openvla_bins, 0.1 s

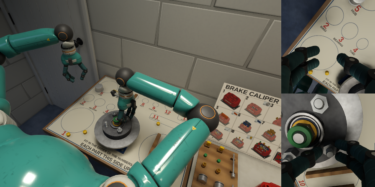R -65 114 728, -3 74 67, 54 -55 64, 19, tips 0 -18 145, 12 19 147, -12 19 146. L -331 -81 806, -4 74 67, 97 -13 20, 27, tips 0 23 145, 12 -21 146, -12 -22 146. Base. Camera 710, 5 -74 -67

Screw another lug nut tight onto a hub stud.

129 129 128 128 94 98 45 128 128 128 128 128 128 128 128 128 128 128 128 128 128 128 54 128 128 128 128 128 128 128 128 128 128 128 128
